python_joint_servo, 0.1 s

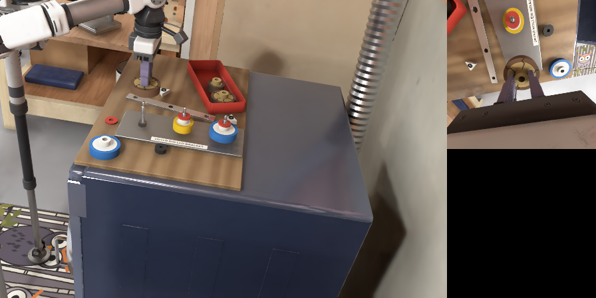R joints 84 109 -67 117 -63 100 40, 599 -136 164, 1 0 -100, -2 -100 0, 27. Torso joints 678. Base. Camera 784 -1221 773, 3 81 -59, 99 7 15
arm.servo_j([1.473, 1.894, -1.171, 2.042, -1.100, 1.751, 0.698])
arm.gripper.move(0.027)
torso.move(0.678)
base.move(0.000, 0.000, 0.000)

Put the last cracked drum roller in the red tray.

arm.servo_j([1.361, 1.937, -1.195, 2.018, -1.079, 1.723, 0.782])
arm.gripper.move(0.000)
